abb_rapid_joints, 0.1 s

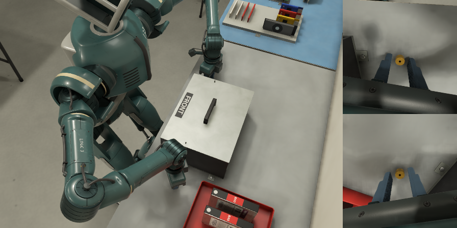R joints 104 57 -126 126 -98 67 29, 346 -232 23, -1 0 -100, -64 77 1, 32. L joints 97 69 -119 134 -105 72 56, 307 260 23, 0 0 -100, 19 98 0, 32. Torso joints 367. Base. Camera 514 -627 1017, -23 54 -81, 92 39 -1
T_ROB_R: MoveAbsJ [103.7,56.9,-125.5,126.3,-97.9,66.5,29.1], vmax, fine, tool0;
T_ROB_R: g_MoveTo 32.2;
T_ROB_L: MoveAbsJ [97.0,69.3,-119.3,134.3,-104.8,72.2,55.8], vmax, fine, tool0;
T_ROB_L: g_MoveTo 31.7;
Set_torso [367.3];
Set_base [0.0,0.0,0.0];

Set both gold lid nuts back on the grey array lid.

T_ROB_R: MoveAbsJ [100.5,57.4,-123.2,125.9,-99.7,67.2,29.3], vmax, fine, tool0;
T_ROB_L: MoveAbsJ [96.0,68.9,-119.9,133.8,-106.2,71.1,56.1], vmax, fine, tool0;
Set_base [0.1,0.1,0.0];
